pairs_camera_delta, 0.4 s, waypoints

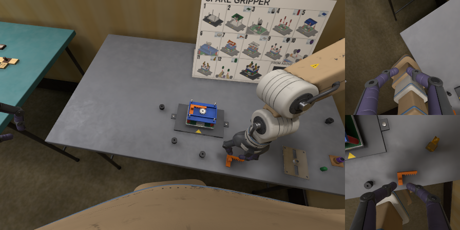R 217 134 554, 0 51 86, 92 34 -20, 20, tips 0 -21 146, 0 16 146. L -423 43 437, 0 50 86, 63 -67 39, 16, tips 0 17 146, 0 -16 146. Base. Head -5 60. Camera 617, 0 -50 -87

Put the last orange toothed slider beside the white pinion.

R: position x=-5 y=+10 z=+11 rotation rx=+0.4 ry=-3.7 rz=-6.5 grip=+3 thumb thumb_x=+0 thumb_y=+0 thumb_z=+0 index index_x=+0 index_y=+3 index_z=+1 | L: position x=+0 y=+0 z=+0 grip=+1 thumb thumb_x=+0 thumb_y=-1 thumb_z=+0
